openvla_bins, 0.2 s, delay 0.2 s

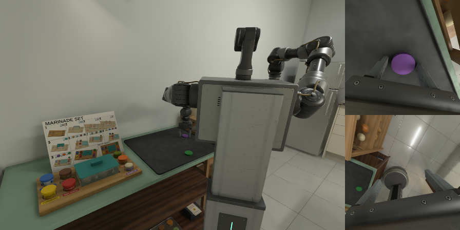R 678 -122 1193, -3 95 30, 98 9 -20, 110. L 107 173 1478, -2 95 30, 99 6 -13, 71. Base. Camera 1402, 3 -95 -30

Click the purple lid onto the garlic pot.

128 128 128 128 128 128 255 128 128 128 128 128 128 102 128 128 128
